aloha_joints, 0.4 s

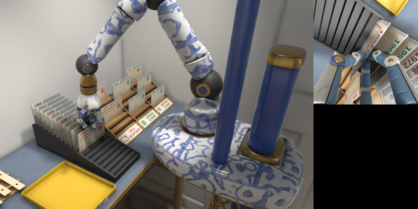R joints -8 29 23 115 -20 38 43, 438 186 139, 4 0 -100, 100 0 4, 5, tips 0 -11 147, 8 5 147, -9 6 147. Torso joints 580. Base. Camera -192 815 704, 42 -77 -47, -87 -49 3
[-0.137, 0.502, 0.398, 2.011, -0.343, 0.655, 0.758, 0.03, 0.000, -0.011, 0.147, 0.008, 0.005, 0.147, -0.009, 0.006, 0.147, 0.580, 0.000, 0.000, 0.000]

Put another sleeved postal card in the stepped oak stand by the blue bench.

[-0.097, 0.423, 0.432, 2.003, -0.288, 0.735, 0.704, 0.00, 0.000, -0.001, 0.142, -0.001, -0.001, 0.141, 0.002, -0.001, 0.141, 0.580, 0.000, 0.000, 0.000]
